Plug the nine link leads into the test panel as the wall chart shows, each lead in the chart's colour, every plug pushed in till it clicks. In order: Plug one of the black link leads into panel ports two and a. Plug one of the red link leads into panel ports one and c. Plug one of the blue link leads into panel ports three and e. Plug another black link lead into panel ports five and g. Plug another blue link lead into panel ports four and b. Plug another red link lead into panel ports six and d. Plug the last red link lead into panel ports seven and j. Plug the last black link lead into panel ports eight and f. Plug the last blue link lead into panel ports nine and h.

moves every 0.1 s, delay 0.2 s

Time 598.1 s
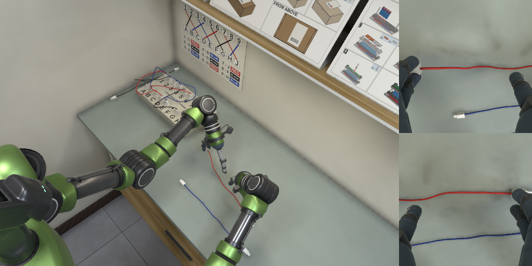C549 R540791421494599513545514412123t500429646i512569646m488569647e506761328 L517788465505600493549492413123t500571646i512431646m488431646e450742418

R501477494502500499500
R505470489501500499500 Lm500501501
R507472484499500501500 Li500499501
R507480486
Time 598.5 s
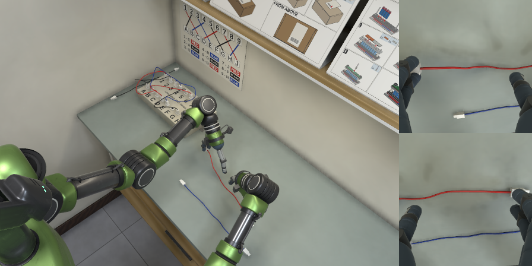C549 R540788420494599514545515412123t500429646i512569646m488569647e506761327 L517789465505600493549492413123t500571646i512431646m488431646e450742418

hold
R501496496499500500500
Lm500501500
R499499499 Li500500499
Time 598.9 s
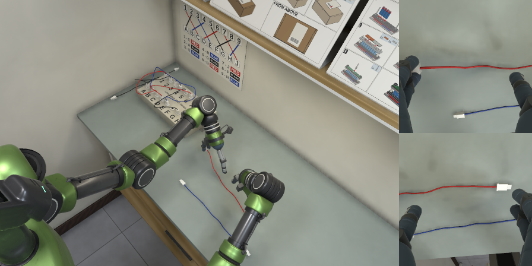C549 R542781416494599513545514412123t500429646i512569646m488569647e508760327 L517788465505600493549492413123t500571646i512430647m488431647e450742418

hold
hold
R500499499 Li500499499
hold
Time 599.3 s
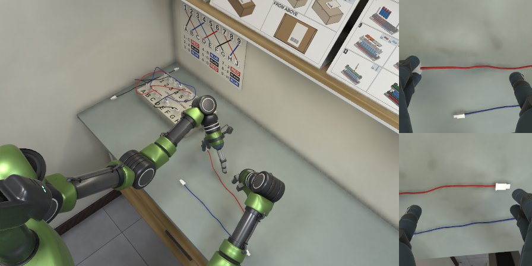C549 R542781416494599512545514412123t500429646i512569646m488569647e508760327 L517788465505600493549492413122t500571646i512431647m488431647e450742418

R500503499501501500500
R500512500502502499500
R501521501502503499500
R501527501500503500500
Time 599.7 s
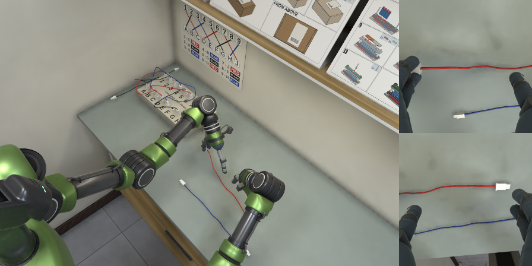C549 R542781416494599512545514412123t500429646i512569646m488569647e508760327 L517788465505600493549492413122t500571646i512431646m488431647e450742418

R501525500 Li500499500
R500517500499501501500
hold
Li500499500m500500499
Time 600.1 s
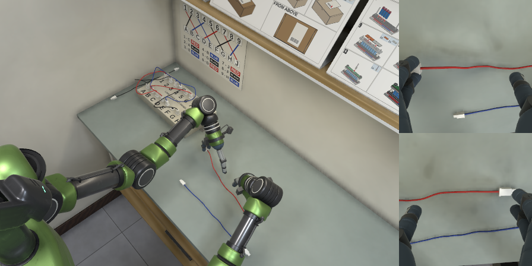C549 R543788417495599513542514411123t500429646i512569646m488569647e507762325 L517788465505600493549492413122t500571646i512431646m488431647e450742418

hold
hold
hold
hold
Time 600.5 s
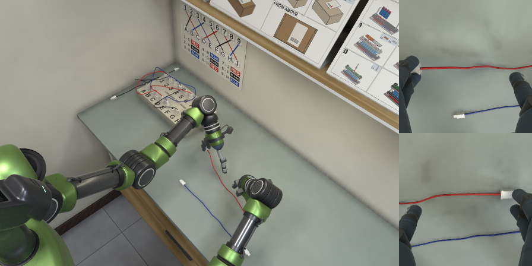C549 R543791417494599513542514410123t500429646i512569646m488569647e506762325 L517788465505600493549492413123t500571646i512431647m488431646e450742418

R498503503 Lm500501501
R496507507
R495508507
R497507504
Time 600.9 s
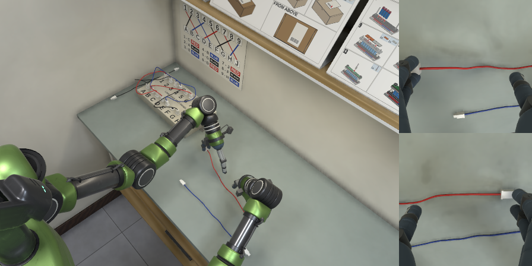C549 R543791417494599513542514410123t500429646i512569646m488569647e506762325 L517788465505600493549492413123t500571646i512430647m488430646e450742418

R499505501
R500505499
R500505499
R500505498
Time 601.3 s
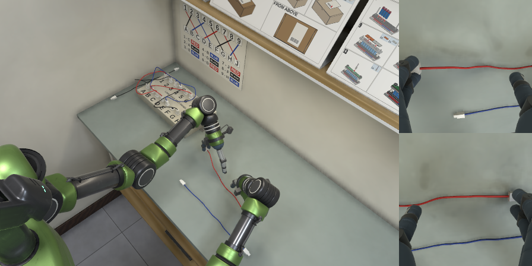C549 R541794419494599513542514410123t500429646i512569646m488569647e506762326 L517788465505600493549492413123t500571646i512430647m488431646e450742418

R499506498
R499507498
R499508498
R499509498 Lm500501501
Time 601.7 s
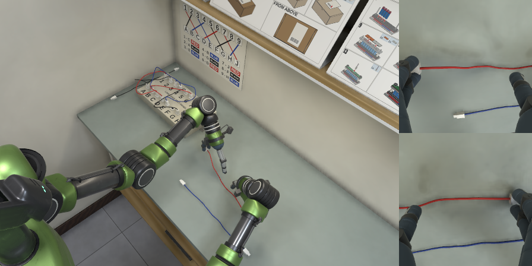C549 R542796419494599513542514410123t500429646i512569646m488569647e506762326 L517788465505600493549492413123t500571646i512430647m488431646e450742418

R499511497 Li500500499
R499514497500500500500m500499500
R499517497i500499501
R498519497 Lm500501500
